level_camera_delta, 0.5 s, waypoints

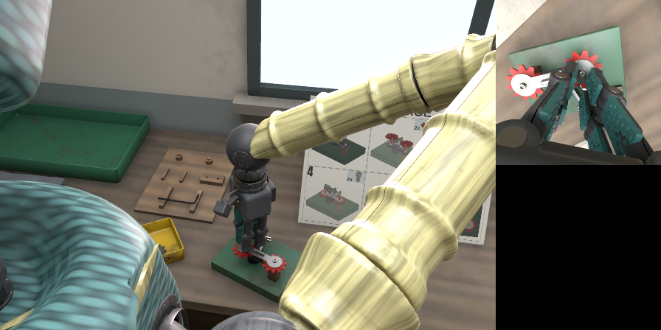R -1 800 767, 0 100 -1, -44 1 90, 15. Camera 897, -1 62 78, 100 1 0

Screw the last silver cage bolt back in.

R492500507500421500500
